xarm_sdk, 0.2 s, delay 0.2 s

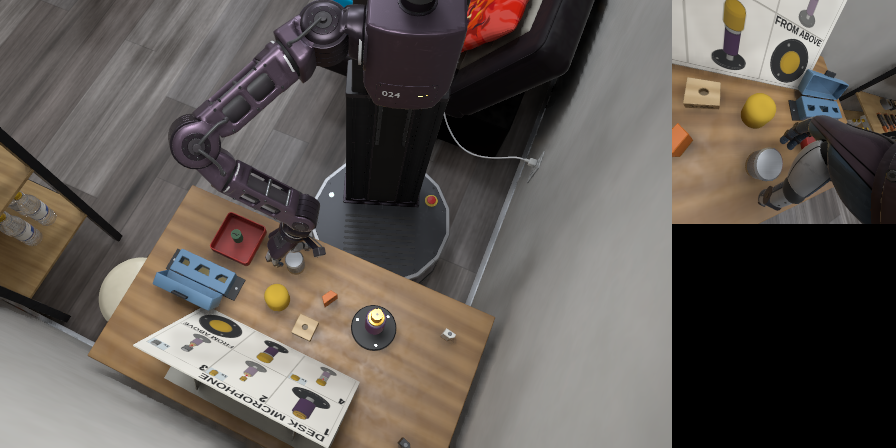R 365 -231 871, -12 24 -96, 41 -87 -27, 62, tips 13 2 105, 20 76 106, 5 76 105, -9 34 56, -18 33 50. Base. Camera 751 -81 2092, -36 -4 -93, -7 100 -2
arm.set_servo_cartesian([365.5, -231.3, 870.9, -164.2, 0.3, 25.3])
arm.set_gripper_position(654)
arm.move_thumb(12.5, 1.7, 104.6)
arm.move_index(19.9, 76.2, 105.6)
arm.move_middle(5.3, 76.4, 104.9)
arm.move_ring(-8.7, 33.9, 55.6)
arm.move_little(-18.2, 32.6, 49.5)
base.move(0.0, 0.0, 0.0)

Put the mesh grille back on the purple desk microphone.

arm.set_servo_cartesian([365.3, -232.3, 862.4, -164.2, 0.2, 25.4])
arm.set_gripper_position(658)
arm.move_thumb(12.8, 1.6, 104.6)
arm.move_index(19.9, 76.4, 105.5)
arm.move_middle(5.2, 76.6, 104.9)
arm.move_ring(-8.7, 33.9, 54.9)
arm.move_little(-17.6, 33.4, 48.7)
base.move(0.0, -0.1, 0.0)
